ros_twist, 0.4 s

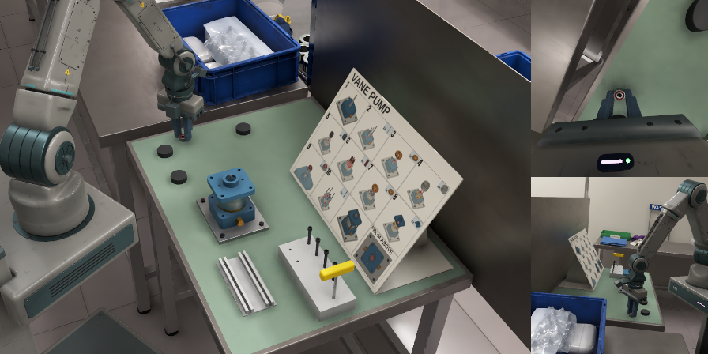R 500 68 18, -1 0 -100, 19 -98 0, 20. Base. Camera -439 -954 1047, 60 47 -65, 63 -78 1

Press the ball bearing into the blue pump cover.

twist: {linear: {x: -0.001, y: -0.003, z: 0.064}, angular: {x: 0.00, y: 0.00, z: -0.02}}
gripper: {position: 0.000}
cmd_vel: {linear: {x: 0.000, y: 0.000}, angular: {z: 0.000}}
